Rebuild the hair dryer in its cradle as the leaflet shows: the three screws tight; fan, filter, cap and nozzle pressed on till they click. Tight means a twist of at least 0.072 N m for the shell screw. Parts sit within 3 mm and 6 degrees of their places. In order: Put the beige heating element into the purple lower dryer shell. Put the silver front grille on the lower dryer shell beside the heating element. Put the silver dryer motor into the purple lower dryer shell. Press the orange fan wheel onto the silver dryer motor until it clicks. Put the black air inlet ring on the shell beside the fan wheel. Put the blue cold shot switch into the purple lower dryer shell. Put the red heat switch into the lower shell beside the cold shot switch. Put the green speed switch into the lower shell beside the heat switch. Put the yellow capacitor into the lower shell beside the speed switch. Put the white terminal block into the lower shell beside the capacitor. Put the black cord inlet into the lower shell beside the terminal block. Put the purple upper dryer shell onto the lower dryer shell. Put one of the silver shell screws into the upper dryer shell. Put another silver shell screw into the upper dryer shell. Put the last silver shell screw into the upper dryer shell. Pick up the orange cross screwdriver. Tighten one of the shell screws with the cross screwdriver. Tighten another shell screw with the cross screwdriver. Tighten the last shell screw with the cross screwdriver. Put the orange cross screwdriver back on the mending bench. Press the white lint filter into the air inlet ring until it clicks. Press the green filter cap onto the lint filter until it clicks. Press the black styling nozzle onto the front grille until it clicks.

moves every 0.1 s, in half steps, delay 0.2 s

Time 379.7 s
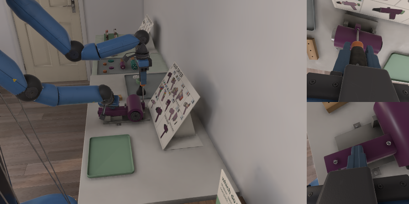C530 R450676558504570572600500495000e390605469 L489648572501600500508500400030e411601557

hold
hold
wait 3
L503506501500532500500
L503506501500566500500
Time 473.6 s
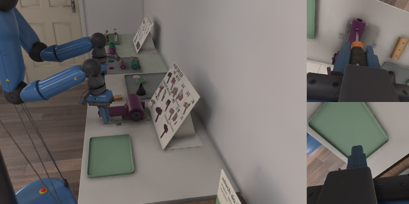C530 R454652488517598499592483465000e368620489 L438647555498600500455499589030e363607570

L500498500500384500500
L500500500500384500500
L500500500500384500500
L502498499500384500500
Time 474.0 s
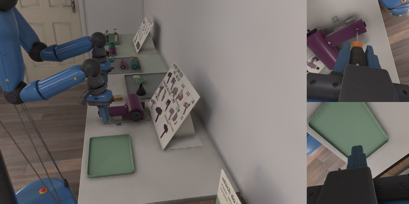C530 R454652488518598499592483465000e368620489 L438647555499600498403499523030e363607570

L502498499499384503500
L500500500499386503500
L500500500500384500500
L500500500500384500500
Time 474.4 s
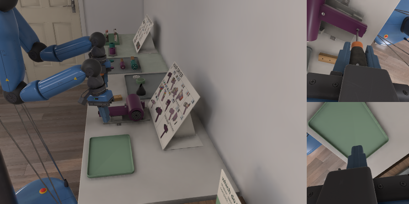C530 R454652488518598499592483465000e368620489 L439647555500600498421498439030e362607571

L501498502500386500500
L501498502500384500500
L501498502500384500500
L500500500501384502500
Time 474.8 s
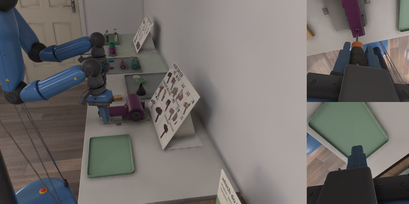C530 R454652488518598499592483465000e368620489 L439647555502600499496499400030e361608571

L500500500499384503500
L498498501500384500500
L499498503500384500500
L498500501500384500500
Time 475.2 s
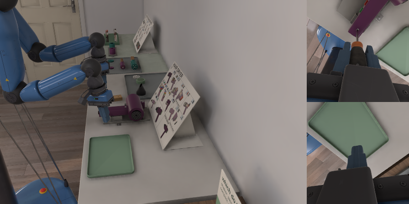C530 R454652488518598499592483465000e368620489 L439647556501600500575499434030e362608570

L498502501500386500500
L498504501500394500500
L500506500500434500500
L500510500500484500500
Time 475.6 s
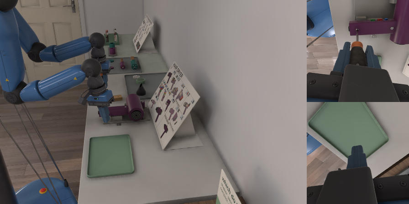C530 R454652488518598499592483465000e368620489 L439647556501600502599499515030e362607570

L500510500502546499500
L500510500502594499500
L501508502500614500500
L501508502500618500500
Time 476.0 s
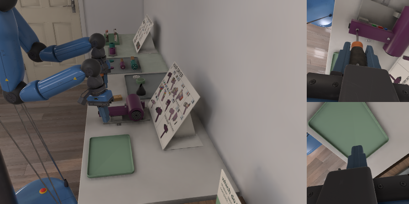C530 R454652488518598499592483465000e368620489 L439648555501600502600499509030e362607570

L501508502502620499500
L500508500501618497500
L500508500501618497500
L501508502502620499500
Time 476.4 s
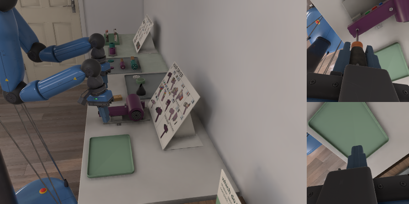C530 R454652488518598499592483465000e368620489 L439648555502600500570499429030e361608570

L501508502500620500500
L501508502500618500500
L500508500501618497500
L500508500501620497500
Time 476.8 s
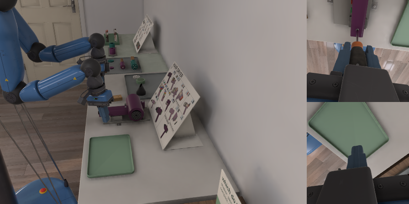C530 R454652488518598499592483465000e368620489 L439648555501600498489498401030e362608571

L500508500501620497500
L500508500499618498500
L501508502499620498500
L501508502499620498500
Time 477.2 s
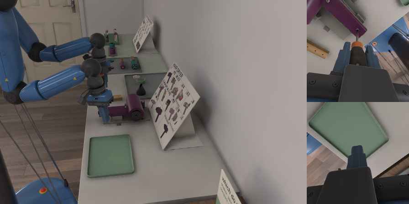C530 R454652488518598499592483465000e368620489 L438648555500600498416499446030e362607571

L500508500499618498500
L498508501501618497500
L498508501499620498500
L499508503499620498500
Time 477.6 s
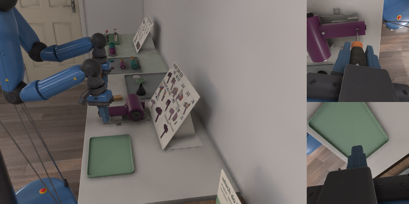C530 R454652488518598499592483465000e368620489 L438648555498600498405499532030e363607570

L501508502500620500500
L501508502500610500500
L498508501500570500500
L498508501
